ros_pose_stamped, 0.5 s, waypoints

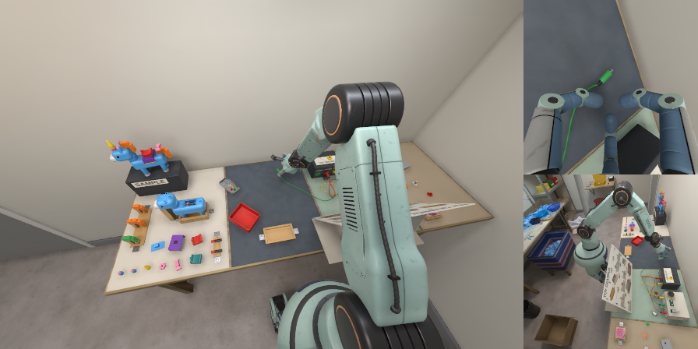R 604 -33 61, 51 5 -86, 52 -81 26, 26, tips 0 -21 133, 18 11 133, -18 10 132. Base. Camera 45 196 748, 61 -11 -78, -18 -98 0
pose: {position: {x: 0.6040, y: -0.0330, z: 0.0611}, orientation: {x: 0.916, y: 0.299, z: 0.261, w: 0.059}}
gripper: {position: 0.0259}
thumb: {thumb_x: 0.0000, thumb_y: -0.0210, thumb_z: 0.1327}
index: {index_x: 0.0184, index_y: 0.0107, index_z: 0.1326}
middle: {middle_x: -0.0180, middle_y: 0.0101, middle_z: 0.1322}
base: {forward: 0.0000, left: 0.0000, turn_left: 0.000}

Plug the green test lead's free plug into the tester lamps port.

pose: {position: {x: 0.6257, y: -0.0099, z: 0.0293}, orientation: {x: 0.915, y: 0.305, z: 0.258, w: 0.052}}
gripper: {position: 0.0260}
index: {index_x: 0.0181, index_y: 0.0106, index_z: 0.1325}
middle: {middle_x: -0.0179, middle_y: 0.0101, middle_z: 0.1323}
base: {forward: 0.0001, left: 0.0000, turn_left: 0.000}
